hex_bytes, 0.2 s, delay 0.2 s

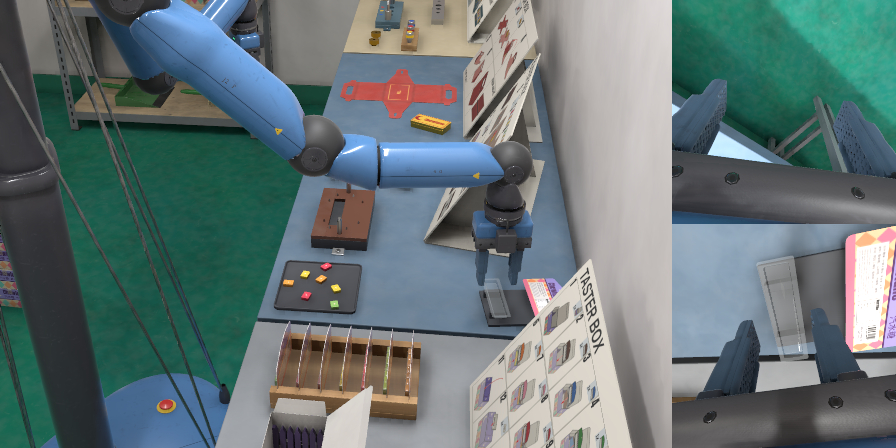R 275 894 1228, 0 100 0, 100 0 2, 46. L -228 831 1972, 0 100 0, -40 0 92, 94. Base. Camera 965, -1 54 84, 100 1 0

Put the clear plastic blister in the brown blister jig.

7E680787A800800800900800800800800800800000800800800
